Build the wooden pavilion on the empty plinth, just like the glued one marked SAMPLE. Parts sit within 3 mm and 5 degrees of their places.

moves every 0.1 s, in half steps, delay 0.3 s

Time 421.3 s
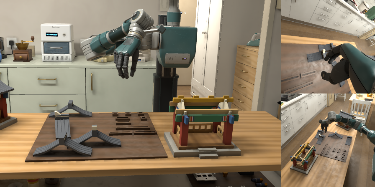C515 R489556541500600500447500415030t515524624i524570625m506569625r490540566l478539559e445542613

B498522482
B497538467
B496550458
B495557452
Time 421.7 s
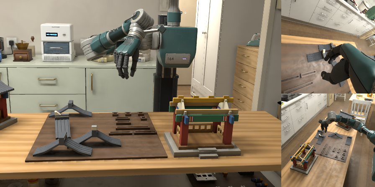C515 R489556541500600500447500415030t515524624i524570625m506569625r490540566l478539559e446542613

B495557453
B496550457
B498538467
B499522480
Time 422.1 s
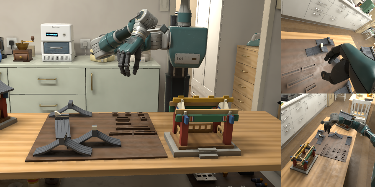C515 R491555550500600500439500421030t515524624i524570625m506569625r490540566l478539559e456541628

hold
hold
hold
hold
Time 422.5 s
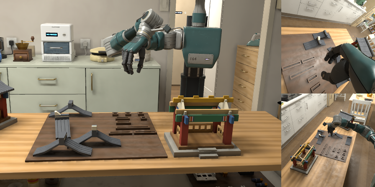C515 R494556561500600500430500429030t515524624i524570625m506569625r490540566l478539559e466542640

hold
hold
hold
hold
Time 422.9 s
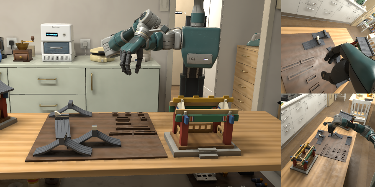C515 R492556561500600500430500429030t515524624i524570625m506569625r490540566l478539559e466542640

hold
hold
R475504516500504500500
R444508530500508500500
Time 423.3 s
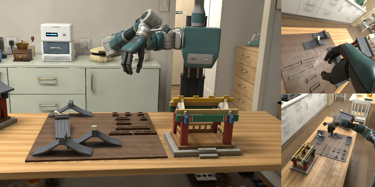C515 R493556561500600500430500429030t515524624i524570625m506569625r490540566l478539559e466542640

R420512541500512500500
R411516544500516500500
R407520546500518500500
R407520546500520500500
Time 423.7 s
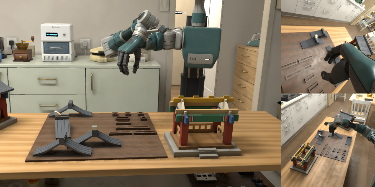C515 R488557563500600500428500431030t515524624i524570625m506569625r490540566l478539559e463542644

R407522548500520502500
R407524546500522502500
R407526546498524502500e480488565
R409530546498526500500
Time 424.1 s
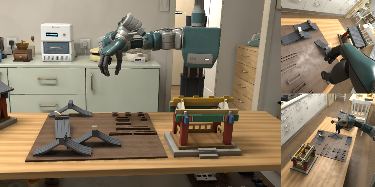C515 R468561573500600501420501440030t515524624i524570625m506569625r490540566l478539559e456543659

R411534546500528500500
R413540544500530500500
R414546541500530502500
R420554539500530502500
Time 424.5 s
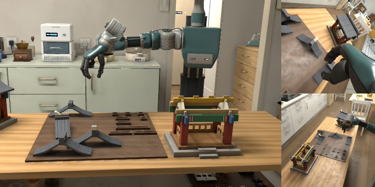C515 R450566581500600500412500453030t515524624i524570625m506569625r490540566l478539559e452541672

R436558534500526502500
R454560527500522502500
R473556516500514502500
R489546509500508500500
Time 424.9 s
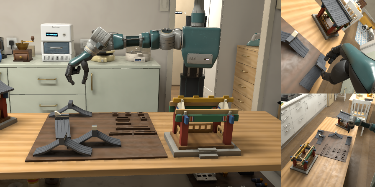C515 R429577590500600500403500476030t515524624i524570625m506569625r490540566l478539559e451540680

R498526504
hold
hold
hold
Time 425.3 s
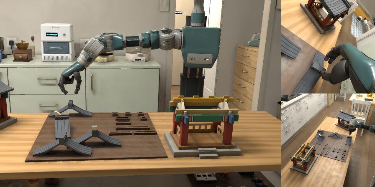C515 R421589594500600500401500487030t515524624i524570625m506569625r490540566l478539559e451542681

hold
hold
R502498500
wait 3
R500522500496500500500
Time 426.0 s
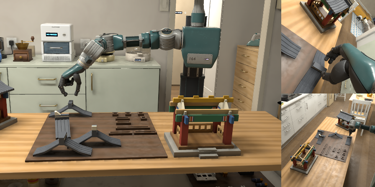C515 R421590594500600500401500487030t515524624i524570625m506569625r490540566l478539559e451542681

R500544500494500498500
R500550500
R500538500
R502520500
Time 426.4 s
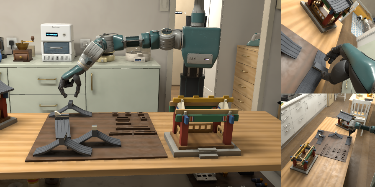C515 R421594593500600499401500487030t515524624i524570625m506569625r490540566l478539559e451542681

R502506504
hold
R502498502
Rt500503500i500499500m500497500
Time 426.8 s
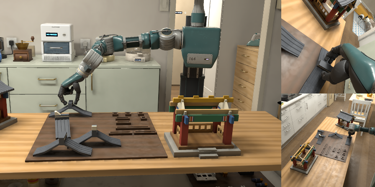C515 R421601593501600498401501487030t515524624i524570625m506569625r490540566l478539559e451544681

Rt500505500i500496500m500495500
Rm500495500
Rt500504500i500496500m500495500
Rt500504500i500496500m500495500
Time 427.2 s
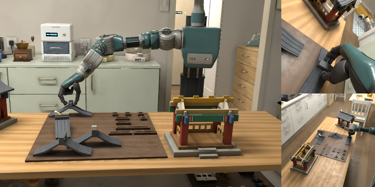C515 R421601593501600498401501487027t515526624i524569625m506567625r490540566l478539559e451544681

Rt500504500i500496500m500495500
Rt500499500i500496500m500499499
Rt500499500i500496500m500500499
Ri500496500
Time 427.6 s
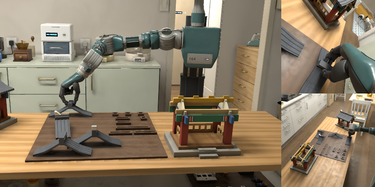C515 R421601593501600498401501487017t515531624i524564625m506562626r490540566l478539559e451544681

Rt500504499i499500500m500498500
Rt501510497i499499499m500496499r500500498l501500499
Rt501515496i499496498m499494498r500500497l501500497
R502494502t501515496i499494498m499493497r500500497
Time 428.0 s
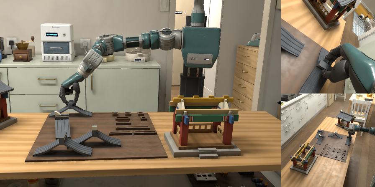C515 R421601593501600498401501487016t515529625i524560625m507561625r490540566l478539559e451544681

R502478502r500500497l501500497
R504458502t501513496r500500497
R510434497500496500500i499493498r500500497l500500498
R518416493500490500500r500500497l500500498
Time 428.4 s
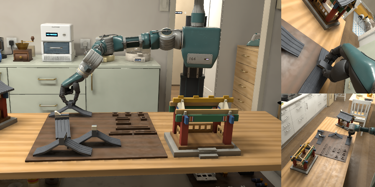C515 R421600593501600498401501487013t515532624i523561625m506561625r490540563l479539557e451544681

R531408484500482500500
R547406477500476500500r500501497l500501498
R560410470500470500500e501490480
R568418466500468500500e502490474
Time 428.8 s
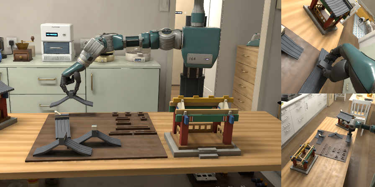C515 R423586592501600498402501483013t515532624i523561625m506561625r490540560l479539554e450542682

R576428461500468500500r499501499l500501499
R581436457502466500500
R585442455502466502500
R589446454500468500500r500502499l500501499
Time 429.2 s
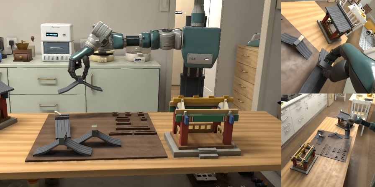C515 R435568585501600498408500462013t515532624i523561625m506560625r490541557l479540552e451539678

R591452454500472500500
R591456454500474500500
R593458452500474500500
R593462452500476500500e528490434
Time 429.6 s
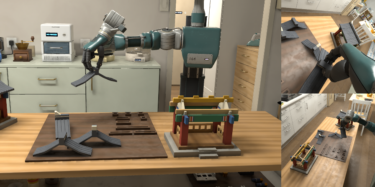C515 R453556575501600499419500441013t515532624i523561625m506561625r490542556l478542551e453540667

R589466454500478500500e528486440
R582470459500482500500t500512497m500492497
R570476466500486500500
R556484474500490500500
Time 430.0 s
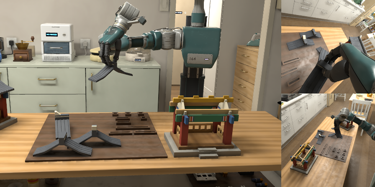C515 R473548565500600500431500427013t515532624i523561625m506560625r490543556l478542551e459539653

R533490486
hold
hold
hold
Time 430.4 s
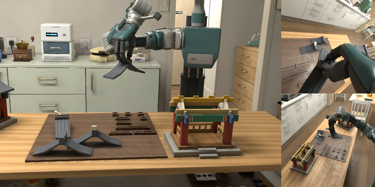C515 R486544558500600500439500421013t515532625i523560625m506560625r490543556l478542551e465537642

hold
hold
R531500486500494500500
R562500470500488500500
R585500457500482502500
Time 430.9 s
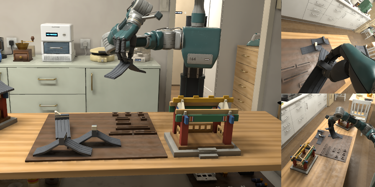C515 R486543558500600500439500421013t515531625i523560625m506560625r490543556l478542551e465537641

R595500452500480502500
R599502450500476500500
R601502450500472500500e553494451
R601504450500470500500t500514496i500495499e553490455
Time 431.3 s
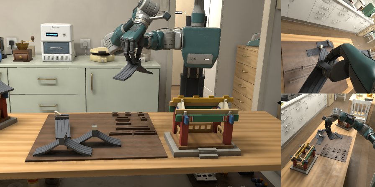C515 R494544554500600500443500418013t515531625i523560625m506560625r490543556l478542551e471537634

R601504450500468500500
R599506450500466500500
R597502450498464500500
R591506454500462500500
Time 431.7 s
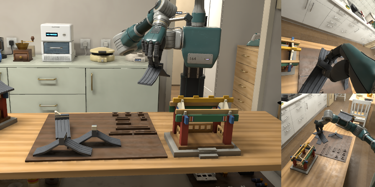C515 R517545541500600501462501408013t515532625i523560625m506560625r490543556l478542551e483535623

R585508457500462500500
R578510461500462498500
R568514468498464498500
R545538479498474500500
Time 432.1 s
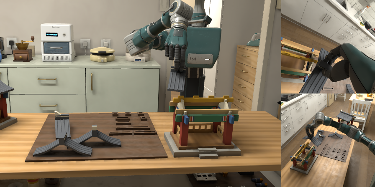C515 R538546530499600501487501401013t514532624i524560625m506560625r490543556l478542551e496534614

R521560491498488500500
R506564500500496500500
R502552504e492528504
R502528504e496514502
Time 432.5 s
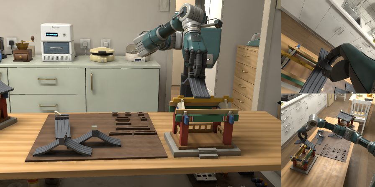C515 R551550523499600501512501401013t514532624i524560625m506560625r490543556l478542551e506536610

Re498504502
R502498502
hold
Rt501513496i499495498
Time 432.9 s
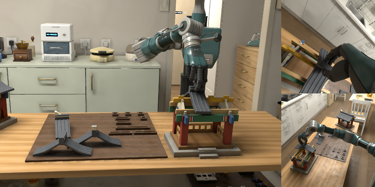C515 R552562522499600501514501401013t514532624i524560625m506560625r490543556l478542551e504542611

R502500502498502498500
R500502502498504496500
R500502504498504494500
R500502504500502494500
R502506502
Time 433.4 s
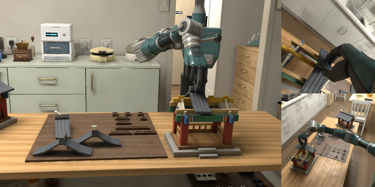C515 R552562522499600501514501401013t514532624i524560625m506560625r490543556l478542551e504542611

R502508502
R504508502
R502508502
R502510502
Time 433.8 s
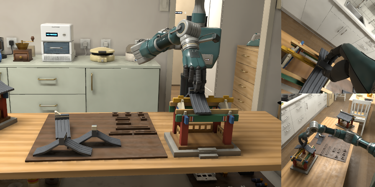C515 R552563522503600500511500401013t514532624i524560625m506560625r490543556l478542551e503543611

R502508504
R502504504
hold
hold
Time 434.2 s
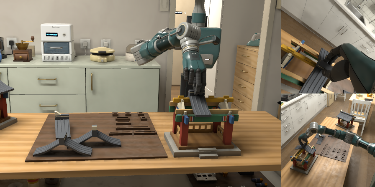C515 R552565522503600500512500401013t514532624i524560625m506560625r490543556l478542551e503545612

Rt501507498i500497499m500496498
Rt500500501i500500501m500500501
Rt500499500i500501500m500501500
Rt500499500i500502500m500502500
Rt500498499i500502499m500502499
Rt500498500i500503500m500503500
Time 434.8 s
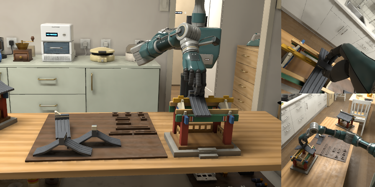C515 R552565522503600500512500401015t515531625i524561625m507560626r490543556l478542551e503545612

Rt500494500i500507500m500507500r500499504l500499503
hold
Rt501497500r500497504l501498505
Rr500499505l500499503
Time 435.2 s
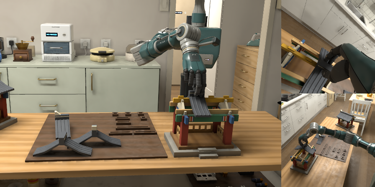C515 R552566522503600500512500401019t514529624i524563625m507563625r490543556l478542551e503545612

Rr500499505l500500503
Rr500500504l500500502
R502488502
R502468502r500500501l501500501
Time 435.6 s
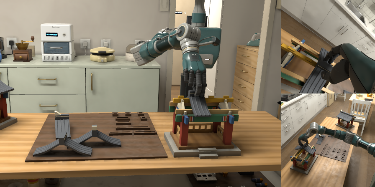C515 R552566522503600500512500401030t515524625i524569625m507569625r490540562l478540556e502545612

R500450504498504500500r500500501l501500501
R494440506498510500500
R479448511500518500500l500499501
R463468518500528502500
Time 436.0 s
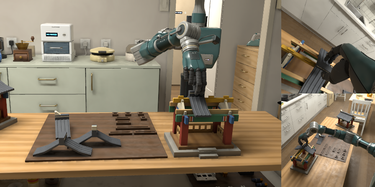C515 R552564522503600500511500401030t515524625i524569625m507569625r490540565l478540558e503544611

R451486523500536502500e471486512
R447492525500538502500e469490514
R444492526500538502500
R442494528502538502500
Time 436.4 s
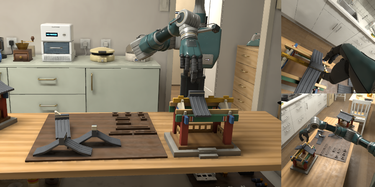C515 R547553524503600499499499400030t515524625i524569625m507569625r490540566l478539559e501539612

R436496530502538500500
R432496532500536500500
R426496535500536502500
R422494537502538502500
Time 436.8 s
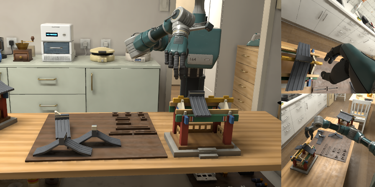C515 R535552529502600499471500404030t515524625i524569625m507569625r490540566l478539559e495537615

R418494537502538502500
R412496540502538502500
R406498542500536502500e456498535
R403496544500534502500e452496541
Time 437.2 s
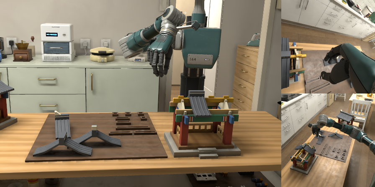C515 R519551536501600499446500416030t515524625i524569625m507569625r490540566l478539559e487538620

R405496544502530502500e456498541
R412498542502528502500e462500538
R424498535500522502500
R436498530500518502500
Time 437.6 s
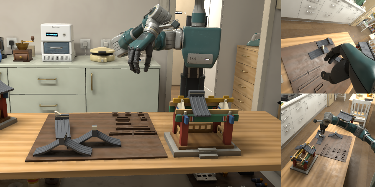C515 R498551544501600499426500433030t515524625i524569625m507569625r490540566l478539559e478538627

R457498521
R483498511500504500500
hold
hold
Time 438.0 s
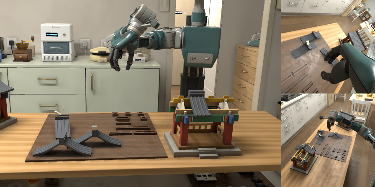C515 R481551552500600500415500447030t515524625i524569625m507569625r490540566l478539559e470538634

hold
B500498502
B499493508
R500498502 B498486517
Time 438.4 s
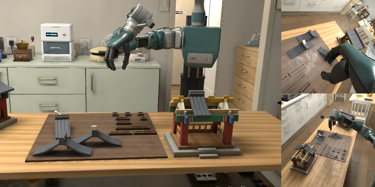C515 R479551553500600500415500448030t515524625i524569625m507569625r490540566l478539559e469538636

B498479527
B498472535
B497465542
B496460549
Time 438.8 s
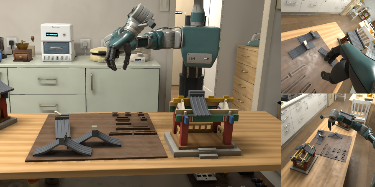C515 R480551551500600500416500446030t515524625i524569625m507569625r490540566l478539559e468538634

B496456555
B497452559
B497449562
B497448564
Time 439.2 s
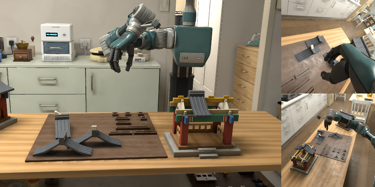C515 R484551543500600500423500436030t515524625i524569625m507569625r490540566l478539559e463538624

B497448565
B497449564
B497450561
B496453558
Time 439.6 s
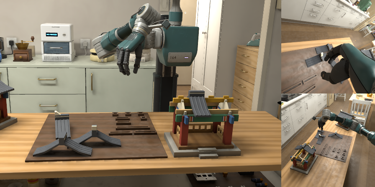C515 R493551531500600500436500424030t515524625i524569625m507569625r490540566l478539559e458538607

B497457553
R502498504 B497462548
B497467541
B497473534
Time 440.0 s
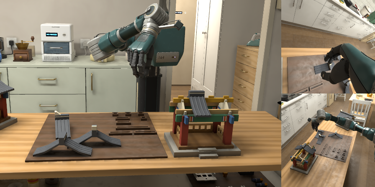C515 R504551521500600500451500413030t515524625i524569625m507569625r490540566l478539559e456538589

B498480525
B499488516
B499495507
hold
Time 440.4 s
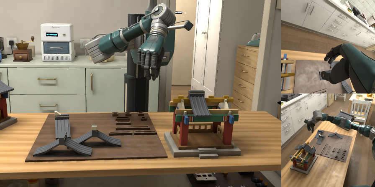C515 R513551516500600500462500408030t515524625i524569625m507569625r490540566l478539559e457538577

hold
hold
hold
R468504494500508500500
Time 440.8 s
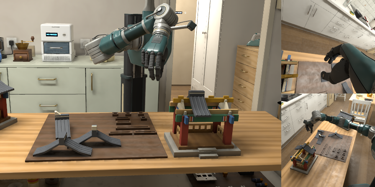C515 R515551515500600500465500406030t515524625i524569625m507569625r490540566l478539559e458538575

R435510486500516500500
R409516480500522500500
R398520478500526500500
R394522477500530500500
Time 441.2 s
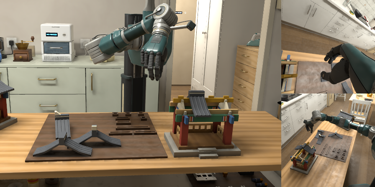C515 R513551515500600500463500407030t515524625i524569625m507569625r490540566l478539559e456538575

R394524477498534502500
R396526474498536502500e461500516
R398528476500538502500
R402528478500540500500
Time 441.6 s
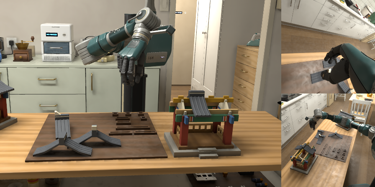C515 R492555509501600500446501416030t515524625i524569625m507569625r490540566l478539559e445540579

R411530482500540500500
R417532481498538502500
R421534483498538502500
R427536485500538502500
